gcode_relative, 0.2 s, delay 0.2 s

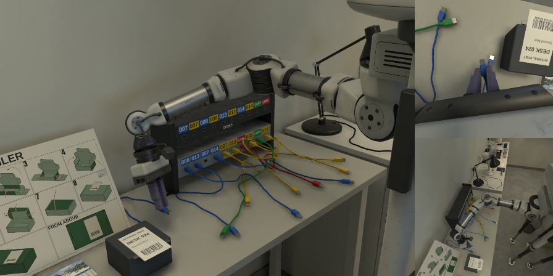R 688 286 854, -36 1 -93, -36 92 14, 13. Camera -183 848 1457, 71 -60 -38, -65 -76 -3

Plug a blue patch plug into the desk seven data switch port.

G91 G1 X9.5 Y3.2 Z11.8 A1.7 B-6.4 C12.3 S0.0
